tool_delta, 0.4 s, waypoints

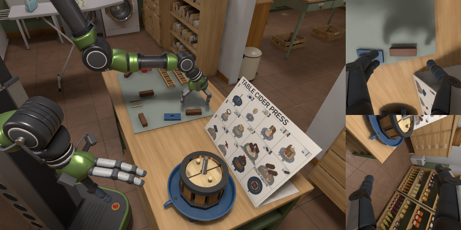R -118 478 275, 76 64 -9, 63 -77 -7, 126, tips 0 -75 146, 12 74 147, -12 74 147. L 114 685 856, -3 100 6, 100 3 -2, 103, tips 0 61 145, 12 -60 147, -12 -59 146. Base. Camera 773, 0 67 74, 100 -1 0

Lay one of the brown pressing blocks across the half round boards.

R500500500500500500500t500500500i500500500m500500500 L502499522497494488499t500500500i500500500m500500501 B500500500
